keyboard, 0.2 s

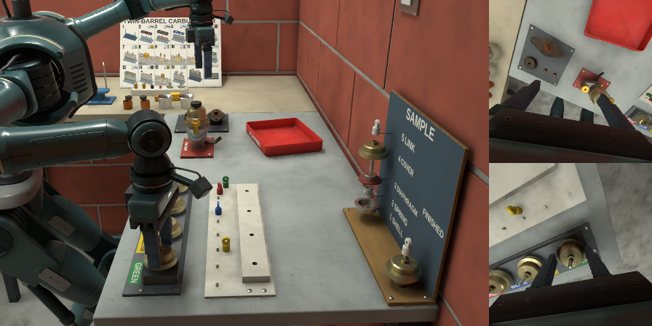R -141 451 650, 1 100 1, -14 1 -99, 54. L -119 299 1333, 0 100 0, 30 0 -96, 110. Base. Camera 504, 0 41 91, 100 0 0

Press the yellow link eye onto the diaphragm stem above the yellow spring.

R> r1
